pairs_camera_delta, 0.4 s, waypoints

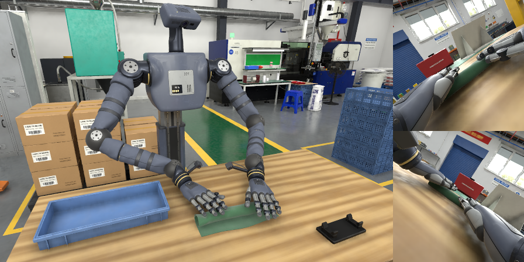R 47 293 769, 40 91 -8, 46 -28 -85, 30, tips 56 104 75, 27 143 96, 4 154 102, -17 147 95, -40 124 84. L 193 291 739, -13 97 -22, -2 22 97, 31, tips 54 -102 78, 27 -143 97, 4 -153 102, -17 -145 97, -40 -123 85. Base. Camera 1310, 0 -95 -33

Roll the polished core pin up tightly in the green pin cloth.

R: position x=+0 y=+4 z=+4 rotation rx=+0.3 ry=-0.1 rz=+0.0 grip=-1 thumb thumb_x=+0 thumb_y=+0 thumb_z=+0 index index_x=+1 index_y=+0 index_z=+1 middle middle_x=+0 middle_y=-1 middle_z=+1 ring ring_x=-1 ring_y=-3 ring_z=+3 little little_x=-1 little_y=+0 little_z=-1 | L: position x=-24 y=-21 z=+65 rotation rx=+0.0 ry=+0.1 rz=-0.1 grip=-2 thumb thumb_x=+1 thumb_y=-2 thumb_z=-3 index index_x=+0 index_y=+0 index_z=+0 middle middle_x=+0 middle_y=+0 middle_z=+0 ring ring_x=+0 ring_y=+0 ring_z=+0 little little_x=+0 little_y=+0 little_z=-1 | base forward=+0 left=+0 turn_left=+0.0
